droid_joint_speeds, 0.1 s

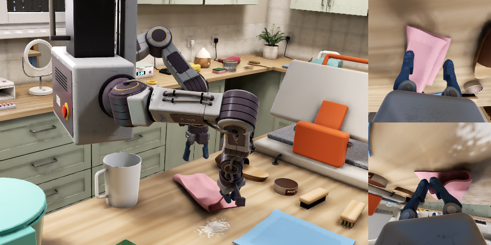R joints 103 50 41 113 22 9 -128, 381 -187 48, 29 37 -88, -95 3 -30, 2. L joints 114 -5 46 92 45 -22 -86, 375 36 97, 0 2 -100, 100 -4 0, 60. Torso joints 686. Base. Camera -307 -1177 671, 44 84 -31, 90 -44 6

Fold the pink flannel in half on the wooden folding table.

[-0.16, 0.04, -0.06, 0.17, -0.44, 0.83, -0.43, 1.00, 0.00, 0.00, 0.00, 0.01, 0.00, 0.00, 0.00, 0.17, 0.000, 0.000, 0.000, 0.00]
